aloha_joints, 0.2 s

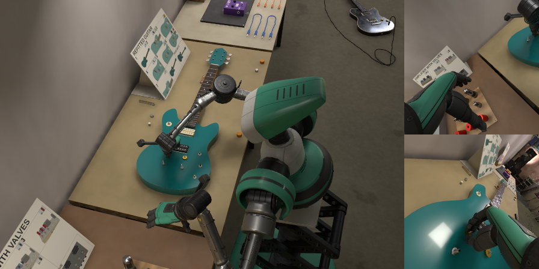R joints 119 1 -106 77 83 -109 141, 549 5 59, 1 -1 -100, 34 -94 1, 12, tips 14 33 124, 23 60 125, 6 60 124, -10 43 56, -22 42 51. L joints 0 70 73 128 92 -113 20, 336 416 259, 0 0 -100, -100 0 0, 96, tips 15 12 123, 21 -106 124, 4 -106 125, -13 -107 122, -28 -104 102. Torso joints 143. Base. Camera -24 992 1400, 26 -62 -74, -93 -36 -3
[0.002, 1.221, 1.276, 2.226, 1.604, -1.967, 0.346, 1.00, 0.015, 0.012, 0.123, 0.021, -0.106, 0.124, 0.004, -0.106, 0.125, -0.013, -0.107, 0.122, -0.028, -0.104, 0.102, 2.069, 0.019, -1.843, 1.336, 1.456, -1.894, 2.458, 0.12, 0.014, 0.033, 0.124, 0.023, 0.060, 0.125, 0.006, 0.060, 0.124, -0.010, 0.043, 0.056, -0.022, 0.042, 0.051, 0.143, 0.000, 0.000, 0.000]

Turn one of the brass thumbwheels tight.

[0.001, 1.221, 1.275, 2.226, 1.604, -1.966, 0.346, 1.00, 0.015, 0.012, 0.123, 0.021, -0.106, 0.124, 0.004, -0.106, 0.125, -0.013, -0.107, 0.122, -0.028, -0.104, 0.102, 2.070, 0.023, -1.844, 1.342, 1.447, -1.887, 2.444, 0.14, 0.014, 0.032, 0.124, 0.023, 0.061, 0.125, 0.006, 0.060, 0.124, -0.010, 0.041, 0.056, -0.022, 0.042, 0.051, 0.143, 0.000, 0.000, 0.000]
